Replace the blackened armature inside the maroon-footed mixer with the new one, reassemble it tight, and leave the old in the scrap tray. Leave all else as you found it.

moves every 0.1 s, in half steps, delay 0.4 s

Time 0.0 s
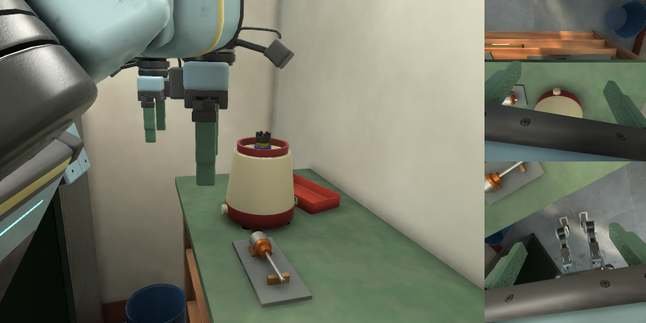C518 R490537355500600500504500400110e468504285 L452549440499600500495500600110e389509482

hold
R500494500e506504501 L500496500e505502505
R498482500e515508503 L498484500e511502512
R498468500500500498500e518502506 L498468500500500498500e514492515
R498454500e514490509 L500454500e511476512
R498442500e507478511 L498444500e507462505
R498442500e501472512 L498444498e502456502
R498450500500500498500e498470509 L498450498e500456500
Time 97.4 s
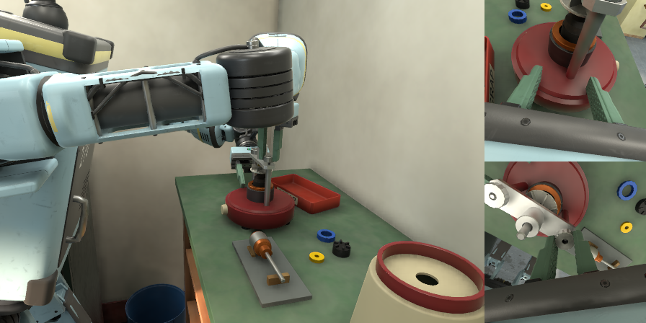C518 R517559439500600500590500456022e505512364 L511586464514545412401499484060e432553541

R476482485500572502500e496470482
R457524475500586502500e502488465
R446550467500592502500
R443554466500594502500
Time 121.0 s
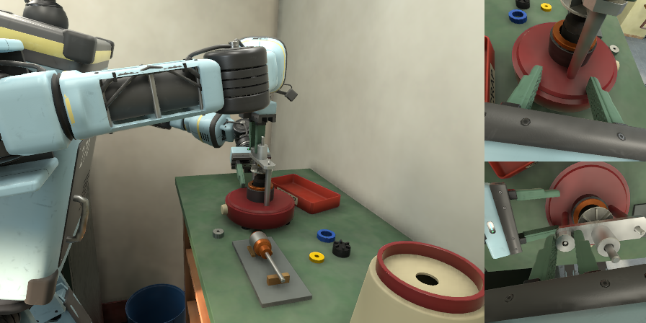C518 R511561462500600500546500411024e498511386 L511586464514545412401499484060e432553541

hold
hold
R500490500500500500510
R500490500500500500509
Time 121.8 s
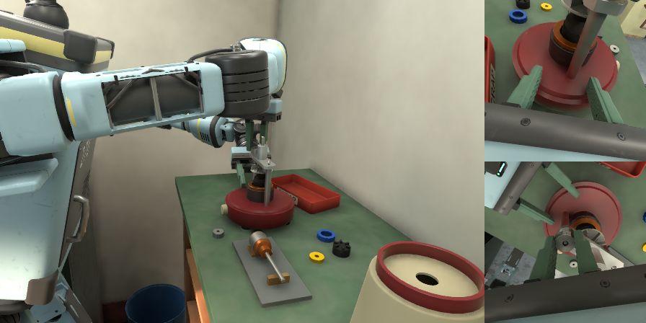C518 R511561462500600500591500458028e498512386 L511586464514545412401499484060e432553541

R502502500500550500500
R502502500498574500500
R502502502498592500500e496488501
R500504502500602500500
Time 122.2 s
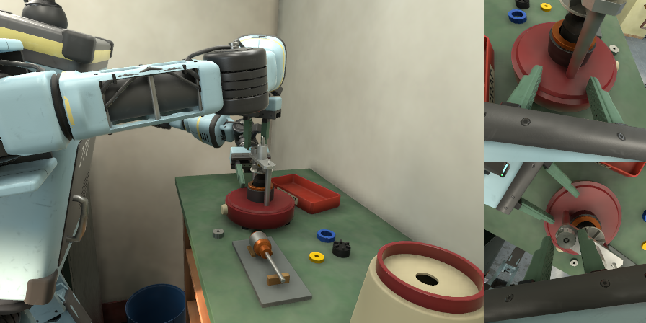C518 R511559462500600500590500456033e498512386 L511586464514545412401499484060e432553541

R500502502500604500500
R502502500500604500500
R502502500500602500500
R502502500500602500500
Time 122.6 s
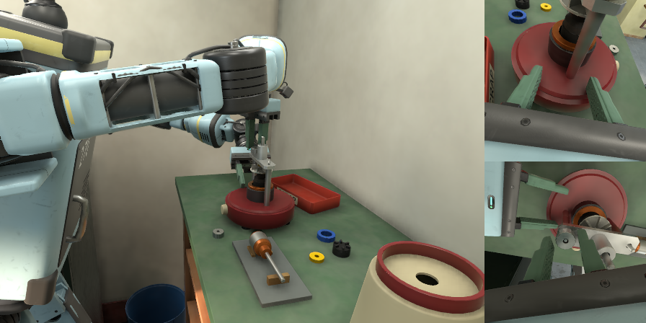C518 R511560462499600500558500418033e498511387 L511586464514545412401499484060e432553541

R502502502500600500500
R502502502500586500500
R502502502500566500467
R502502500500536500500
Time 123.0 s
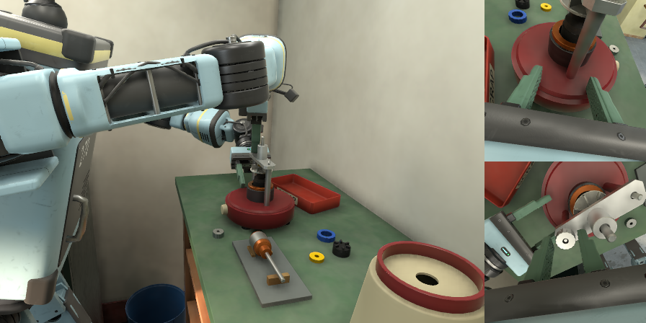C518 R511560462500600500485500401033e498509386 L511586464514545412401499484060e432553541

R500502500500512500500
hold
R500502502500496500500
R500502502500474500500
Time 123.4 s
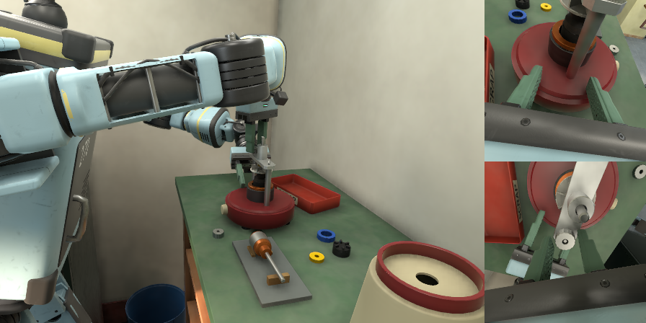C518 R511561462500600500430500429032e498509386 L511586464514545412401499484060e432553541

R500502502500450500500
R502500502500424500500
R502500502500406500500
R502500502500400500500
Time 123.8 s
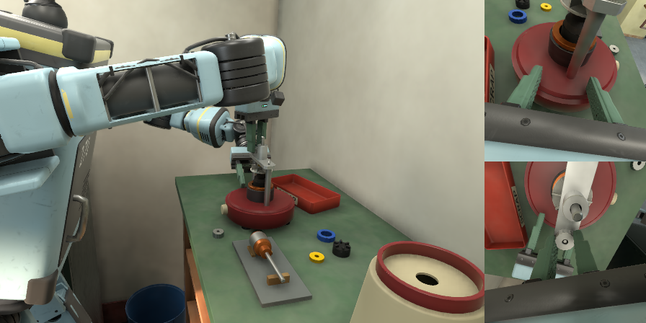C518 R511561462500600500426500432022e498509386 L511586464514545412401499484060e432553541

R502500502500398500500
R502498502500396500500
R502498502500396500500
R500496502500398500500
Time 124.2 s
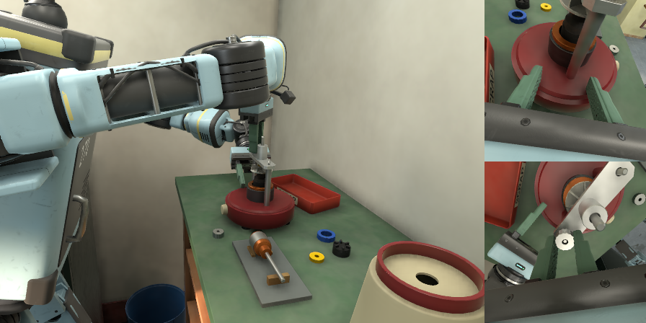C518 R511561462500600500469500405022e498510386 L511586464514545412401499484060e432553541

R500496502500402500500
R502498502500416500500
R502500502500434500500
R500500502500462500500
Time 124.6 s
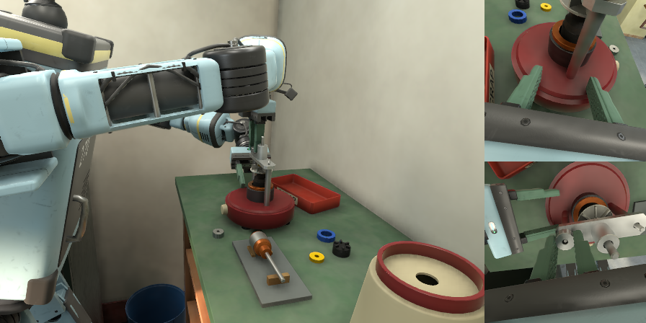C518 R511560462500600500544500410022e498511386 L511586464514545412401499484060e432553541

R500500502
hold
hold
R500486502
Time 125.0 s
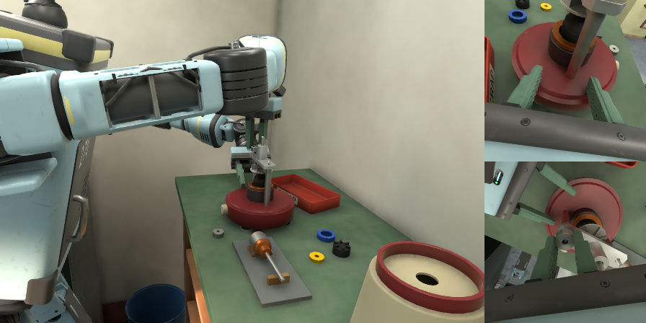C518 R511560462500600500588500452022e498512386 L511586464514545412401499484060e432553541

R500470502
R501446504500508502500
R504430499500518500500
R514432480500528500500
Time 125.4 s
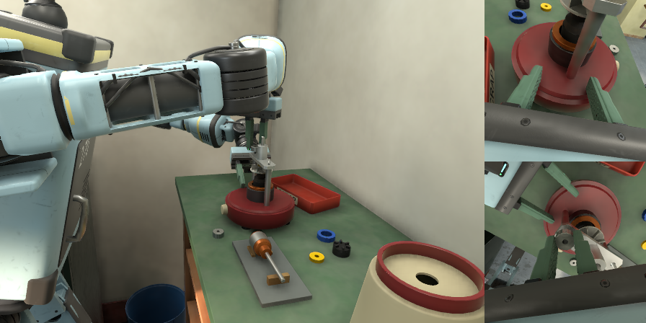C518 R511560461500600500590500457022e498512386 L511586464514545412401499484060e432553541

R526450461500534500500
R541478436500536500500
R550502419500536500500e526494423
R554514410498536502500
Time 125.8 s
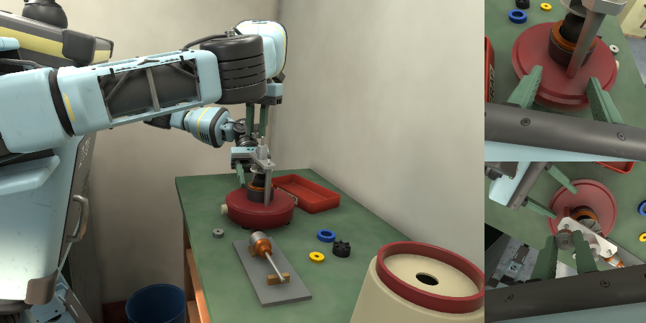C518 R511549462500600500588500452022e497506387 L511586464514545412401499484060e432553541

R554514410498536502500
R554516412500536500500
R551520415500536500500
R545530424498536500500
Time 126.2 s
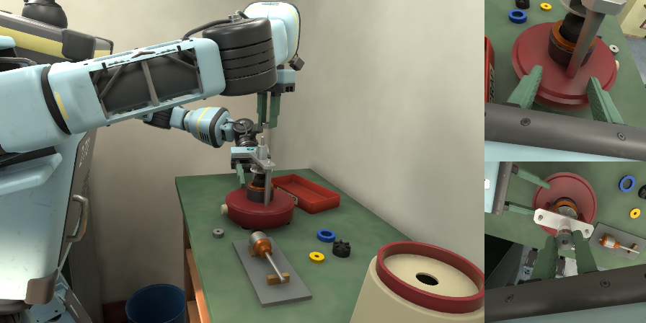C518 R518543449500600500572500431022e500503376 L511586464514545412401499483060e432553541

R539542438498536500500
R531558454500536500500
R521572467500536500500
R512586481500534500500
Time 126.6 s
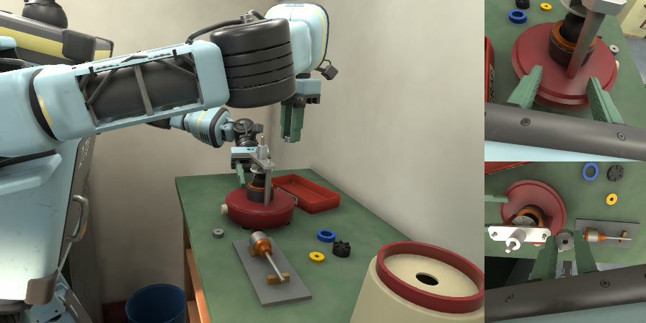C518 R529546430500600500551501414022e504505359 L511586464514545412401499483060e432553541

R505596493500534500500
R502604500500536500500
R502604502500536500500
R500604502500534500500e501544504
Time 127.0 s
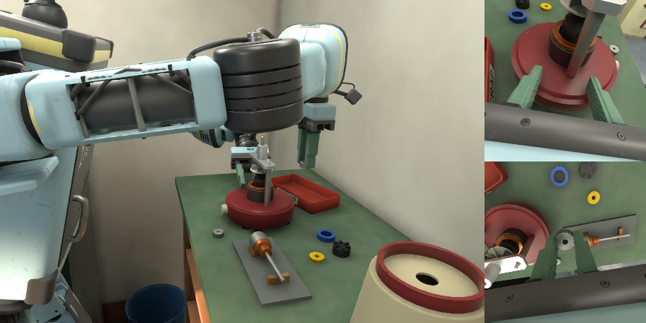C518 R535558419500600500526500403022e505511349 L511586464514545412401499484060e432553541

R500600502500530500500
R502584502500520500500
R502568500
R502542500
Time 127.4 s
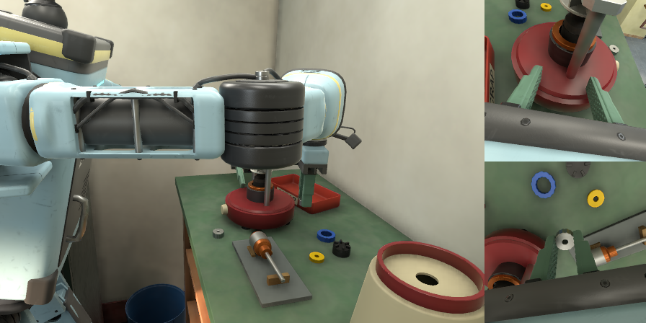C518 R536580418500600500500500400022e506521348 L511586464514545412401499484060e432553541

R500524500500500500500
R500510502
hold
R500508502500500500500
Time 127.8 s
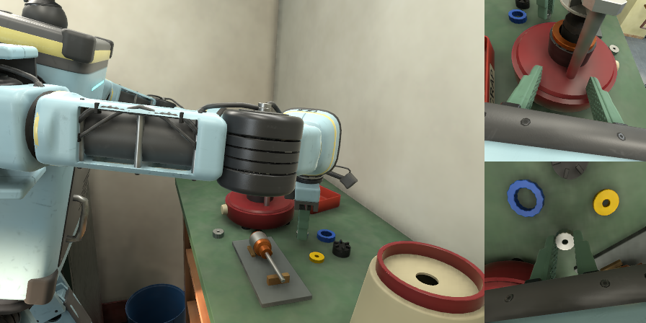C518 R536598418499600500484500401022e506530349 L511586464514545412401499483060e432553541

hold
R500506502
R500504502
R500500502500500500512
hold
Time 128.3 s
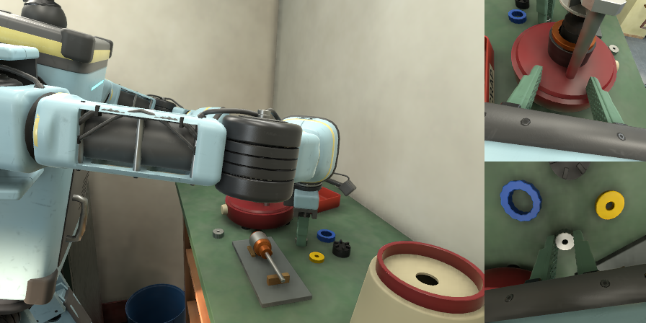C518 R536600418500600500484500401022e506531349 L511586464514545412401499484060e432553540

hold
hold
R502496500
R502478500
R502454500500498500507
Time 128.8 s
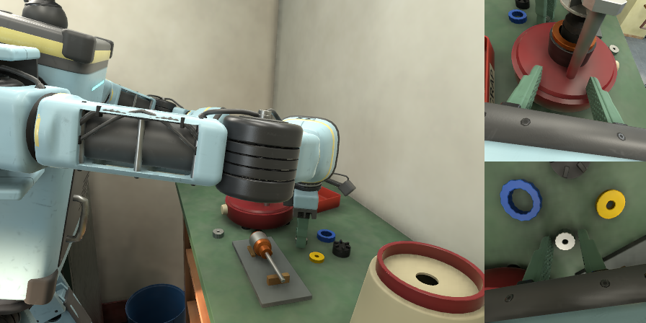C518 R536600418500600500484500401034e506531349 L511586464514545412401499484060e432553541

R502428502500494500500
R502410502500490500500
R500402500500486500500
R498400502500484502500
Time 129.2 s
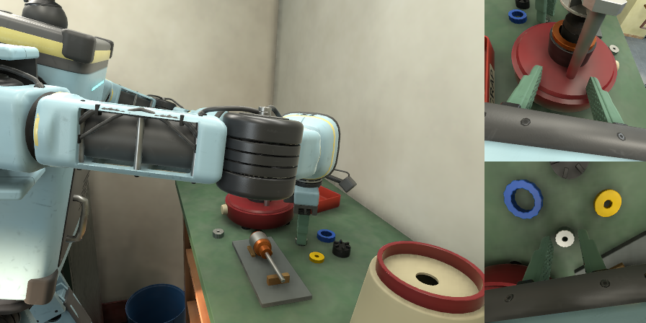C518 R536597418500600500484500401034e506530349 L511586464514545412401499484060e432553541

R496406509498484502500
R491414516498484500500
R482426529500484500500
R476434540500484500500
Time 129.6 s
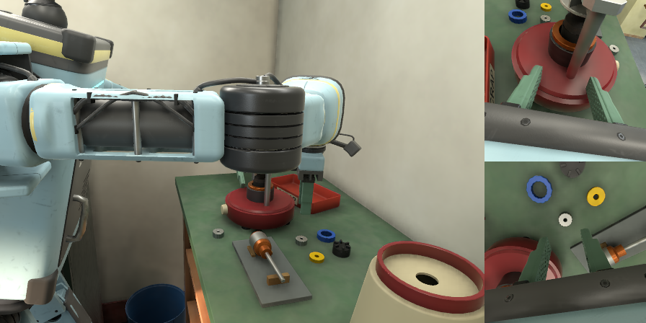C518 R536577418500600500493500400041e506521347 L511586464514545412401499484060e432553541

R467446554500484500500e494464546
R459456566500486500500
R451464574500486500500
R448470579500484500500
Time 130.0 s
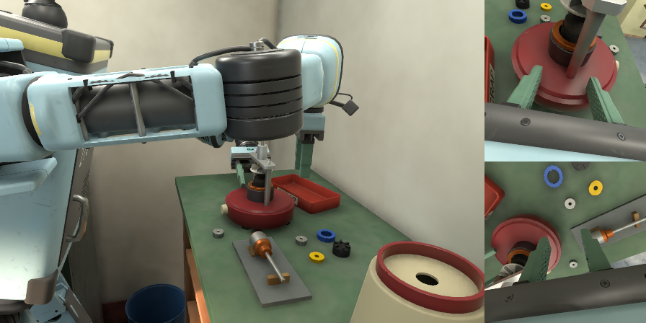C518 R533559422500600500505500400041e505512350 L511586464514545412401499484060e432553541

R448472581500484500500
R451478576500484500500
R467504553500486500500
R483532526500488502500
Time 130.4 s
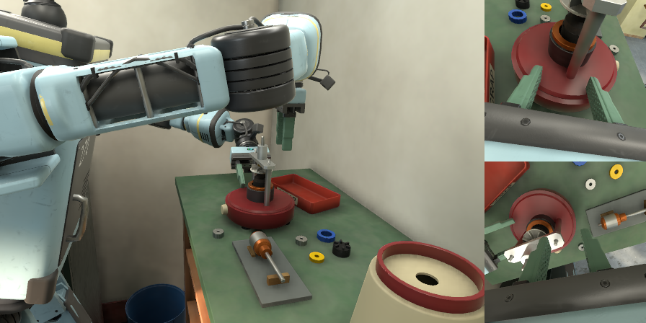C518 R523550437500600500516500401041e504506361 L511586464514545412401499484060e432553540

R498532509500494502500
hold
hold
hold
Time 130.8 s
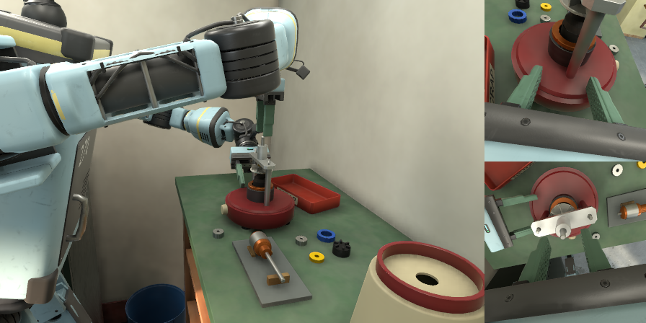C518 R514548450500600500527500404041e501504375 L511586464514545412401499484060e432553540

hold
R502502500
R504504501
hold
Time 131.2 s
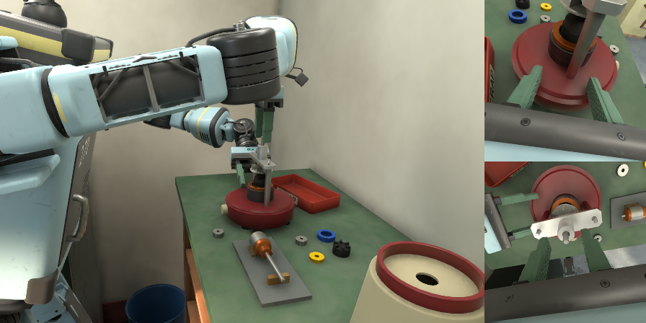C518 R514550451500600500528500404041e501506376 L511586464514545412401499484060e432553540

hold
hold
R502514500
R502530500500498500500
R502540500
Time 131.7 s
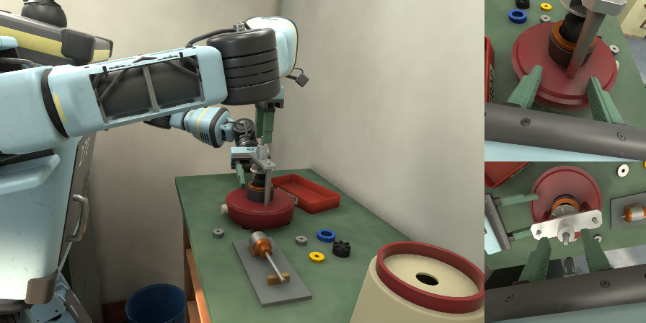C518 R514551451500600500528500404041e501506376 L511586464514545412401499484060e432553540

R500538500
R500532500
R502522502
R502512502
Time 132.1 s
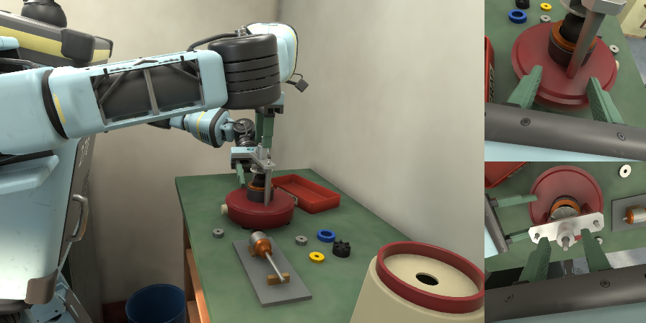C518 R514555451500600500529500404041e501507376 L511586464514545412401499483060e432553540

hold
hold
R502500500500500500460
hold
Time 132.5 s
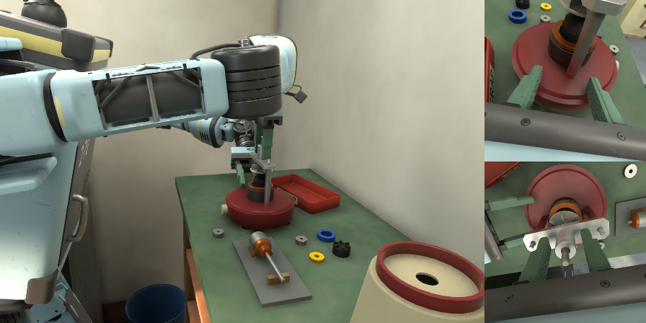C518 R514561451500600500529500404041e502511375 L511586464514545412401499484060e432553540

hold
R500502502
hold
hold
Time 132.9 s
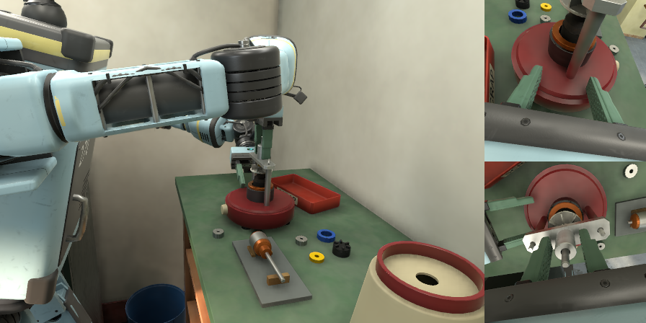C518 R514561450500600500529500404030e502511375 L511586464514545412401499484060e432553540

R502492502
R502482502
R502472502
R502466500
R502450502
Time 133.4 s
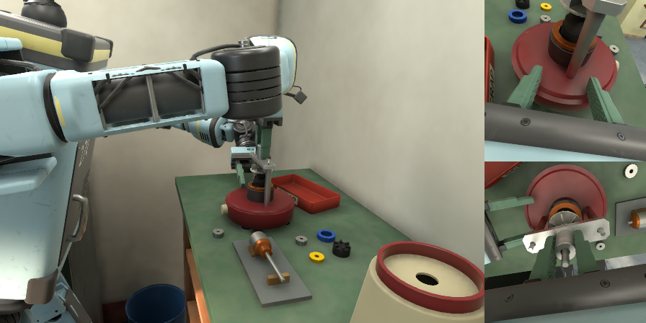C518 R514561451500600500529500404024e502511375 L511586464514545412401499484060e432553540

R500434502
R500424502500502500500
R503426497500510500500
R514452480500526500500
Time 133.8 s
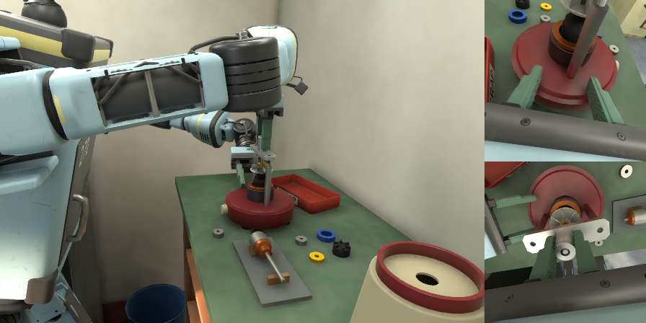C518 R514554450500600500529500404024e502508375 L511586464514545412401499484060e432553540

R528490459498542500500
R542530439498550500500e518510443
R548556430500552500500e521520428
R549568426500552500500
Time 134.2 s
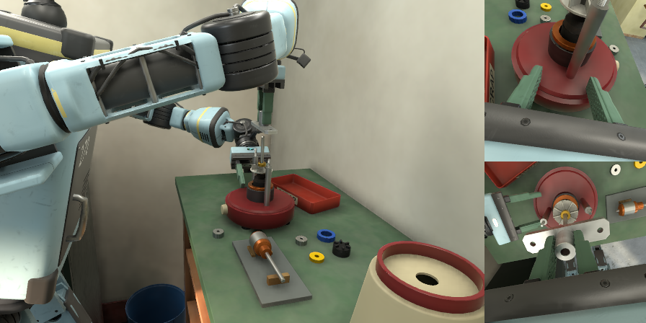C518 R515539450500600500524500403024e499501377 L511586464514545412401499484060e432553540

R549566426500552500500
R549570424500552500500
R549570424500552500500
R549568426500550500500
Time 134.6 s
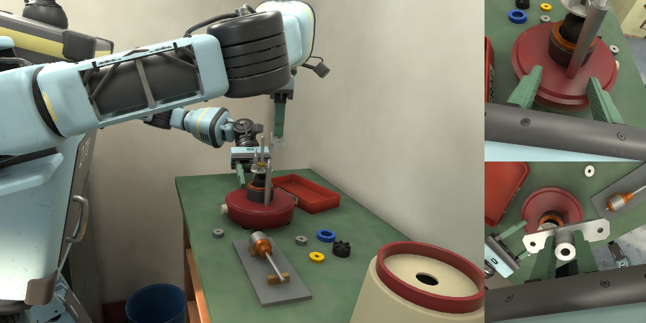C518 R523546437500600500487500401024e502502366 L511586464514545412401499483060e432553541

R549568426500550500500
R549568426500552500500
R549568426500552500500
R549568426500550500500
